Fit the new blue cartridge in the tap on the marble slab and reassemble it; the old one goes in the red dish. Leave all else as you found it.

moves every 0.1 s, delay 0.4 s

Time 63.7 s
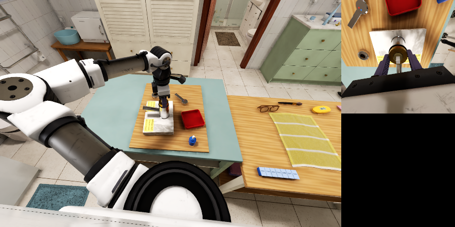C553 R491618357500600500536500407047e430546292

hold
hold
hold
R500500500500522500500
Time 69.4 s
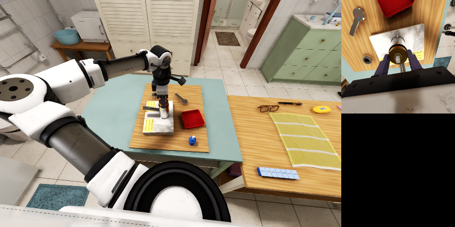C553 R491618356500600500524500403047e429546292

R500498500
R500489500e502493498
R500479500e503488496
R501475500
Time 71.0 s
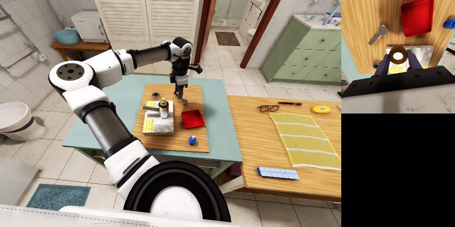C553 R514620374500600500517500402047e448555317

R535537526501510500500
R527537520501507500500
R517534513501504499500e522519510
R507526507501502499500
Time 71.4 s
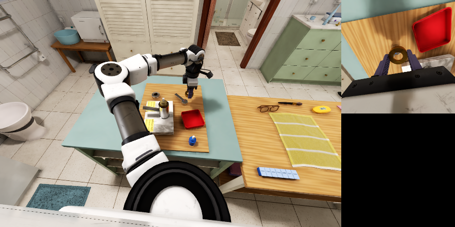C553 R530632386500600500498500400047e465564329

R502518503
R500512500500500500500
R500507500
hold
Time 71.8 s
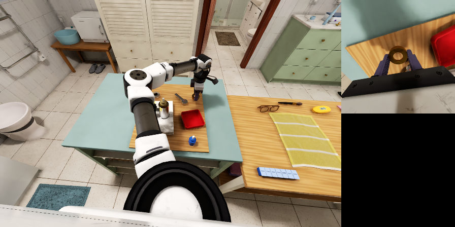C553 R540647393500600500489500401047e474573333

R500502500
hold
hold
R500501500500500500519
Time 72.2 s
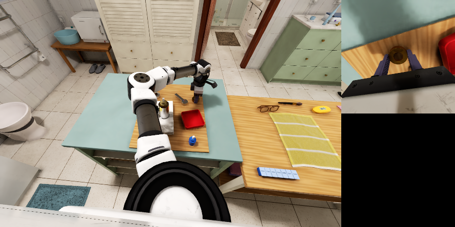C553 R540651394500600501489501401047e475575333

R500500500
hold
hold
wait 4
R499488499
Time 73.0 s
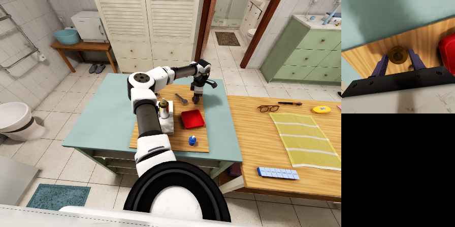C553 R540651393500600501489501401066e475575333

R497476498500503500500
R492466494499518498500e486482494
R487466489498535495500e478485491
R485469486497546494500e476492490
R485474486496549494500e480496491
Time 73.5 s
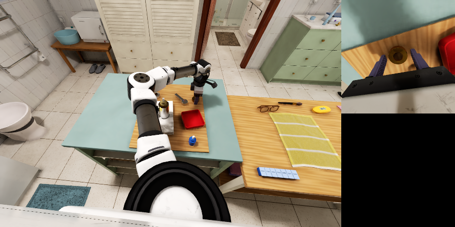C553 R540648393500600500489500401066e474573333

R485479486496550495500e486499494
R484481486495551496500e490498495
R484483486494551497500e496499498
R484484487494550499476e500495499
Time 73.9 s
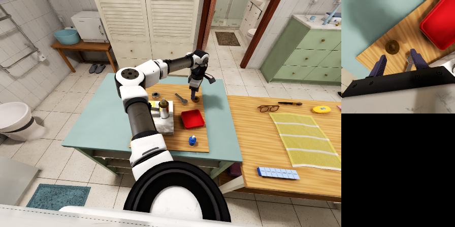C553 R535635389505600497443500418066e465568329

R484485487494550500500e501496500
R483485487493550501500e504492501
R483486488493550501500e502492500
R483487489494550502500e503479498
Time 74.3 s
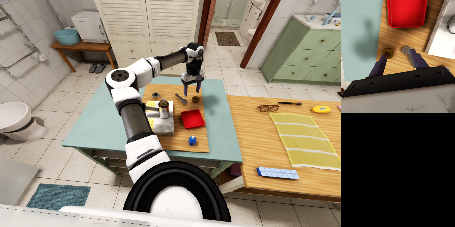C553 R529627383504599485403501475066e462567328

R483487490495550503500e502471496
R482487490495550505500e502465493
R482487490496550506500e497471491
R482487491497550506500e492478489
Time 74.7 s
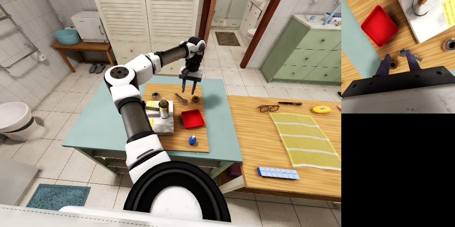C553 R522621378490597478410500544042e463563327

R482487492498550506500e486483487
R483487493499550506500e482484484
R483488493500550506500e475490481
R483488493501550506500
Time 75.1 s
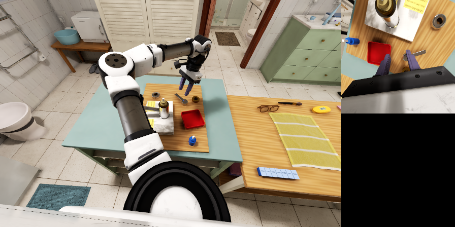C553 R515616374470595487460500592042e462551324

R483487492503550506500
R484487491504550505500
R485487490504549504500e452513459
R483487488505549504500
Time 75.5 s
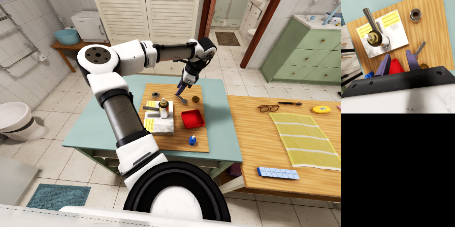C553 R508611371461591512530500595042e452546316

R480487485506549502500
R478488481506547502500
R480495482504532501500
R483504486503516501500
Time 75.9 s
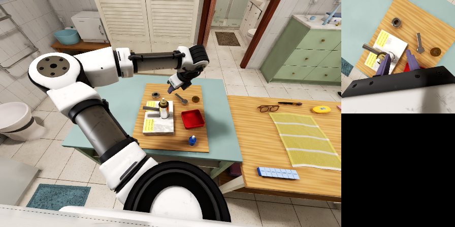C553 R501605367474587542584500554042e433549299

R490510493501505500500
R496512497
R499509500
R500507500499500500500
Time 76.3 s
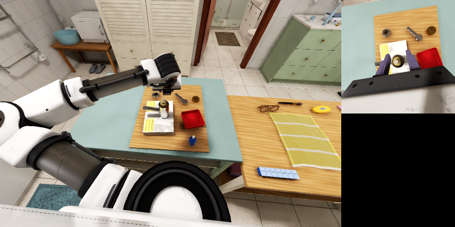C553 R493601360499583556600500502042e418558276

hold
hold
hold
R500509500e500500500
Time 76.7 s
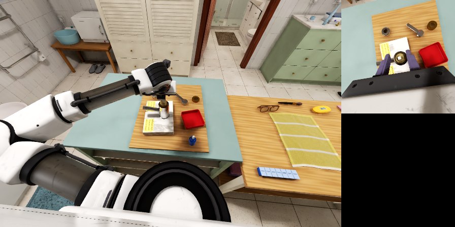C553 R491605359500583557600500500042e417561274

R500518500
R500522500
R500518500
R500513500
